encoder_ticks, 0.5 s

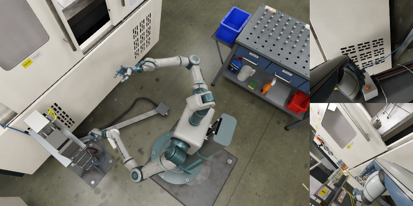R joints 78 65 115 113 75 28 -94, 590 -64 1010, 15 97 -19, 99 -15 -1, 19, tips 15 21 122, 15 74 123, 7 36 86, -8 32 78, -19 32 70. L joints 33 39 131 87 -33 67 171, 672 306 617, 38 78 -50, -90 44 0, 0, tips 21 -45 80, 17 -52 120, 6 -37 89, -9 -31 78, -20 -32 71. Torso joints 607. Camera 126 462 2066, 15 -40 -90, -90 -44 4
2936,2784,3360,3338,2898,2370,973,19,15,21,122,15,74,123,7,36,86,-8,32,78,-19,32,70,2426,2496,3535,3034,1668,2811,3994,0,21,-45,80,17,-52,120,6,-37,89,-9,-31,78,-20,-32,71,607

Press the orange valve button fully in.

2937,2783,3360,3338,2897,2370,974,19,15,21,122,15,74,123,7,36,86,-8,32,77,-18,32,71,2425,2456,3515,3096,1604,2930,3948,0,22,-45,80,18,-49,119,6,-36,87,-8,-31,78,-19,-32,71,607
